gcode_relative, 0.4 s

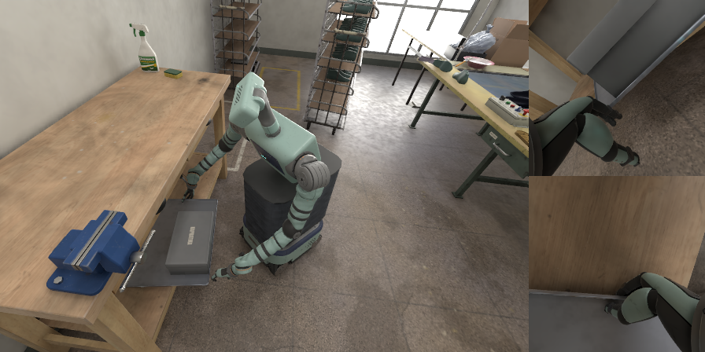R 455 -474 269, 83 18 -53, -51 -11 -85, 0, tips 18 37 103, 18 48 104, 3 48 104. L 518 98 249, 2 -10 -100, -84 53 -7, 55, tips 11 -4 106, 20 -73 108, 3 -71 107. Camera 770 634 1490, -50 -55 -67, -78 62 7

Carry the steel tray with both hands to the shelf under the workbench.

T1 G91 G1 X-0.1 Y-0.2 Z0.0
T1 M100 (thumb) -1.3 0.1 0.9
T2 G91 G1 X6.1 Y8.1 Z35.0 A-9.2 B3.6 C11.7 S69.9
T2 M100 (index) -1.6 -2.6 -1.1
T2 M100 (middle) -0.4 -4.7 -1.3
